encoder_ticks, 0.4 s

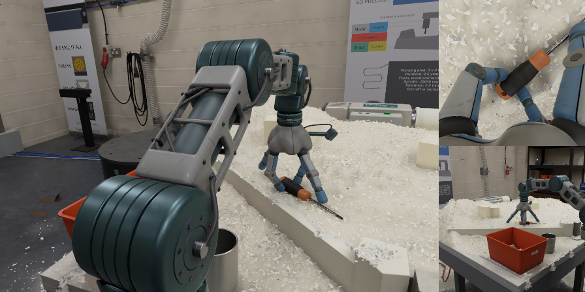R joints 65 -19 50 56 0 73 -146, 482 -525 922, 1 -1 -100, -17 99 -2, 29, tips 0 -23 158, 114 0 146, 0 25 158, -116 0 145. Torso joints 577. Camera -166 -138 1274, 91 -29 -31, -32 -95 -5
2792,1835,2617,2688,2049,2873,382,29,0,-23,158,114,0,146,0,25,158,-116,0,145,577

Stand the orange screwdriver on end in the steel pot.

2791,1840,2603,2681,2049,2895,379,14,0,-19,156,112,0,148,0,19,156,-115,0,146,577
